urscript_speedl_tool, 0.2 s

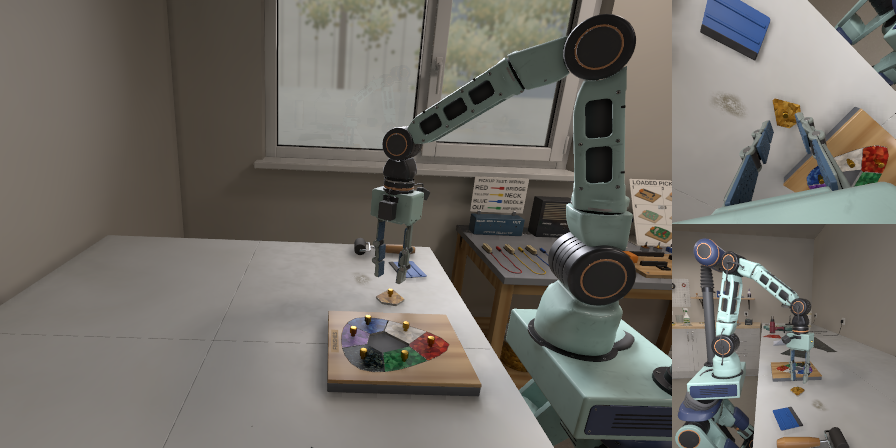R 138 379 848, -1 100 -1, 81 0 -59, 42. Base. Camera 450, 1 31 95, 100 -4 0

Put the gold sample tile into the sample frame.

speedl(in_tool([0.009, 0.015, 0.094, 0.00, 0.00, 0.00]), a=5)
rq_move(178)
set_base([0.000, 0.000, 0.00])
